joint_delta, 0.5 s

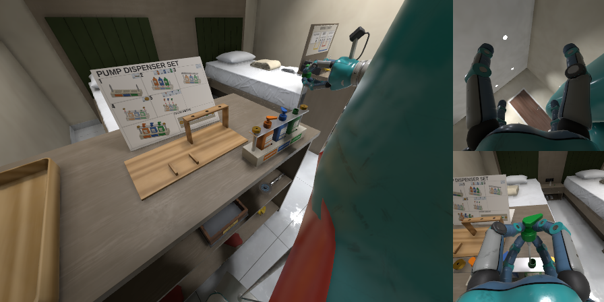R joints -27 12 58 114 84 -49 87, 248 -643 1040, 95 -23 -22, -32 -61 -73, 19, tips 0 -17 122, 18 0 122, 0 16 122, -17 0 122. L joints 43 -10 4 118 -41 75 -114, 228 105 1460, -71 -41 57, -59 79 -17, 126, tips 0 73 123, 73 0 123, 0 -73 123, -73 0 123. Torso joints 576. Base. Head -52 41. Camera 128 -66 1178, 47 -59 -66, -78 -62 0

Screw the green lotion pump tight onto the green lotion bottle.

R516474509465565511389485t500509496i486496493m502493497r510496495 B500500500 E501500
